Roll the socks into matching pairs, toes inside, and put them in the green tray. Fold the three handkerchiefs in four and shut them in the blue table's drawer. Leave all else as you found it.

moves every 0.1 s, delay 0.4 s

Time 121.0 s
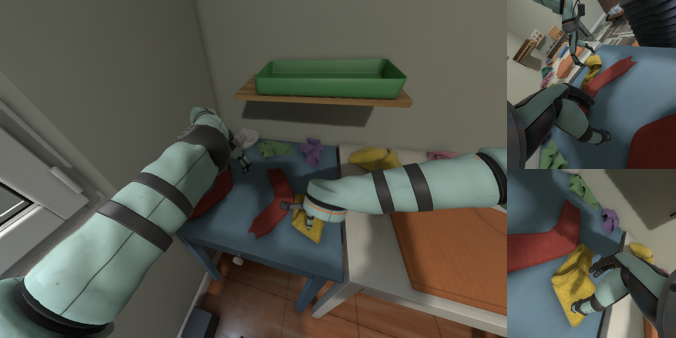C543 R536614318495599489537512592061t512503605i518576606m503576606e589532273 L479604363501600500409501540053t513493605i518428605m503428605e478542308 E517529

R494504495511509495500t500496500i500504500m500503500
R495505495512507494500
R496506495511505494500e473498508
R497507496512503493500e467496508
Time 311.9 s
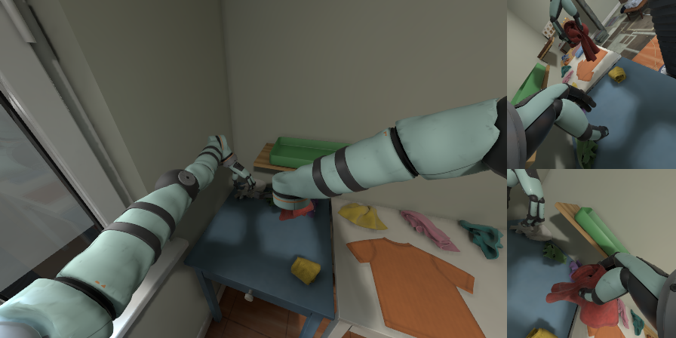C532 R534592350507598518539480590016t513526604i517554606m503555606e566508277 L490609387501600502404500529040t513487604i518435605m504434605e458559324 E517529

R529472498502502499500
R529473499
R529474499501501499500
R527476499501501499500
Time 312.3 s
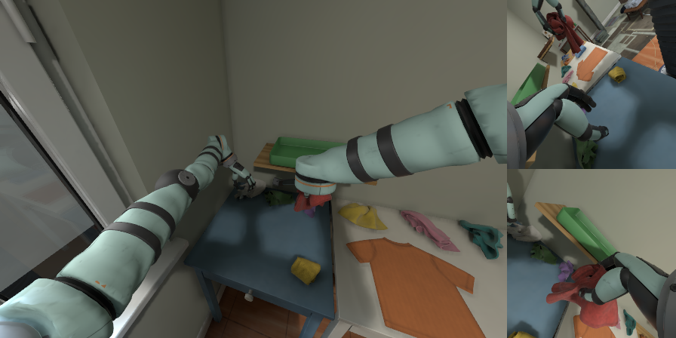C532 R546581350508598520541479589016t513526604i517554606m503555606e574502271 L490609387501600502404500529040t513487604i518435605m504434605e458559324 E517529

R524478499502501499500
R521481499
R517484498501500499500
R512488498
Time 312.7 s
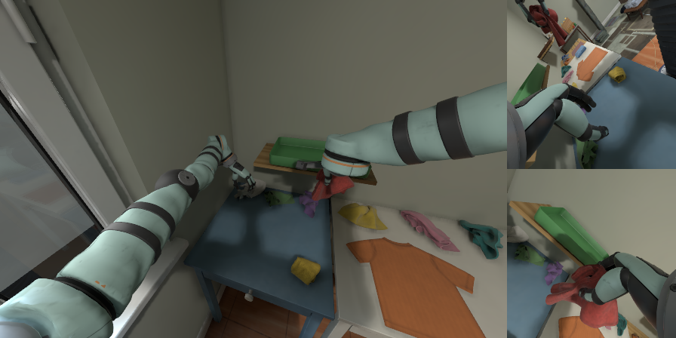C532 R558570350510597522542476588016t513526604i517554606m503555606e582497264 L490609387501600502404500529040t513487604i518435605m504434605e458559324 E517529

R507492499
R503496499
R501498499
hold
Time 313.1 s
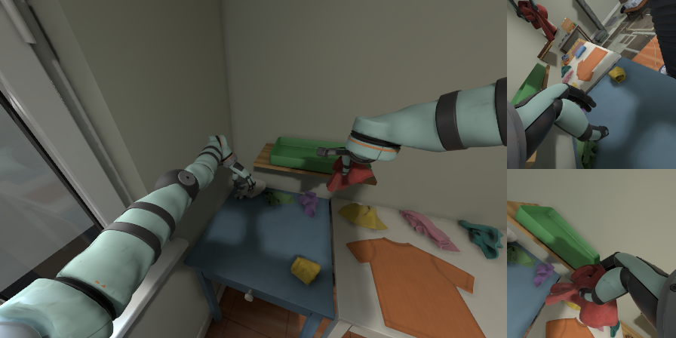C532 R566563350511597523542474587016t513526604i517554606m503555606e586496260 L489609387501600502404500529040t513487604i518435605m504434605e458559324 E517529

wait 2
L499498496
L497500497501500503500
L490503502505500510500
L481505508510501519500
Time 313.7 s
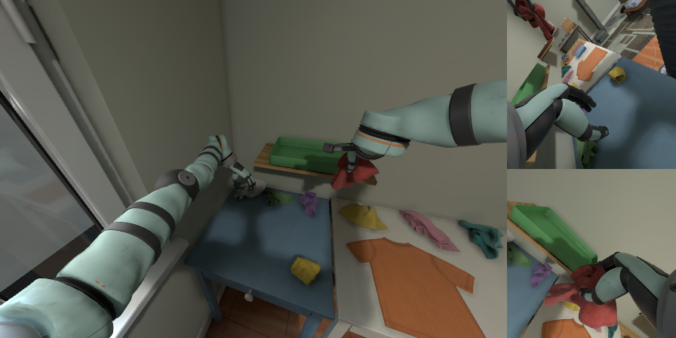C532 R568561350511597523542474587016t513526604i517554606m503555606e588495259 L490609387501600502404500529040t513487604i518435605m504434605e458559324 E517529

L473502513514503527500
L470492519519505535500
L472477524524507541500
L481459526527509544500e524506491
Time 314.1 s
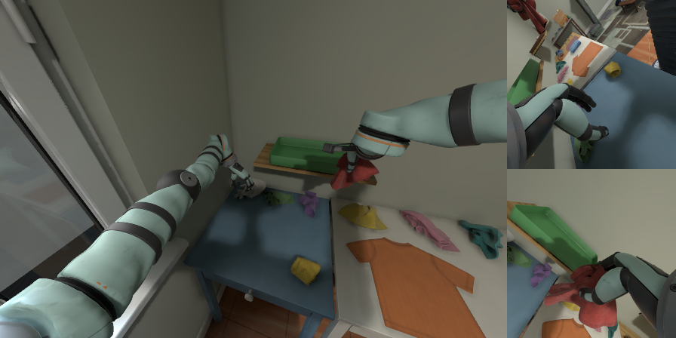C532 R568561351511597523542474587016t513526604i517554606m503555606e588495259 L484611390485598509406483529040t513487604i518435605m504434605e460560324 E517529

L496443524529511544500e523506490
L513434517530513541500e525510490
L528430509529514537500e524510489
L537435501526513531500e520508490
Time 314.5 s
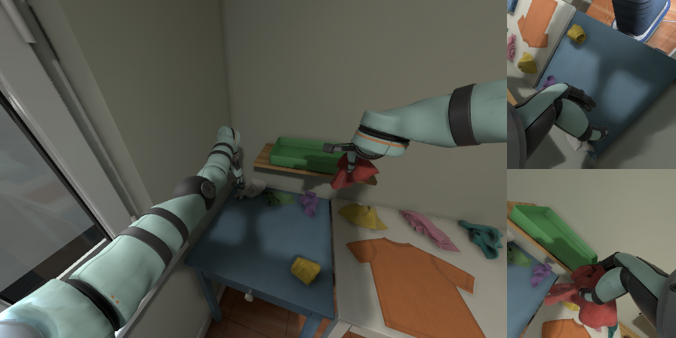C532 R568561350511597523542474587016t513526604i517554606m503555606e587495259 L471601402438567542436427522040t513487604i518435605m504434605e470563321 E517529

L537448495521510524500e515505492
L528464493514507516500
L514481494507504508500
L503493497503502503500
